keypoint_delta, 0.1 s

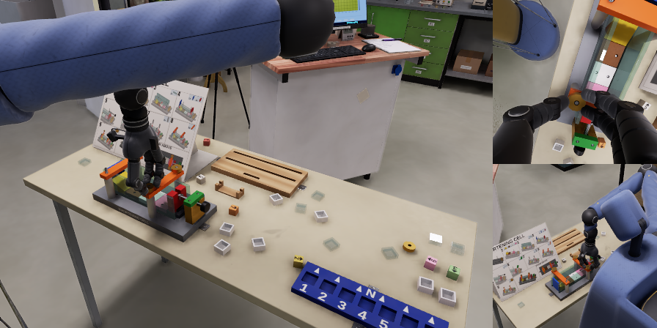R -259 592 831, 2 100 2, 29 -3 96, 19, tips 0 -21 175, 15 20 177, -15 21 177. Base. Camera 727, 1 53 85, 100 -2 0

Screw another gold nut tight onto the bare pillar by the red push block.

R500500500502500514496501485t500511496i500492497m500491497 B500500500
